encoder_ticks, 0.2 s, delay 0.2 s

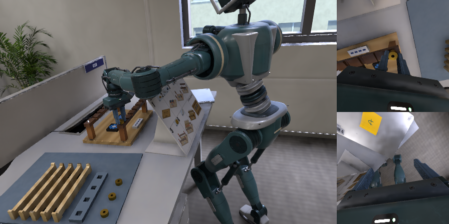R joints 89 44 -81 130 -85 97 -94, 327 -133 209, 0 0 -100, 0 -100 0, 110. L joints 94 102 -102 112 87 -83 -163, 301 505 126, 1 0 -100, -12 99 0, 23. Torso joints 352. Base. Camera -602 930 605, 71 -55 -43, -64 -76 -9
3065,2543,1132,3524,1086,3154,984,110,3121,3213,893,3319,3032,1101,188,23,352,0,0,2048

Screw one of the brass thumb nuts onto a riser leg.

3065,2543,1132,3524,1086,3154,984,110,3100,3214,911,3320,3037,1110,544,38,352,0,0,2048
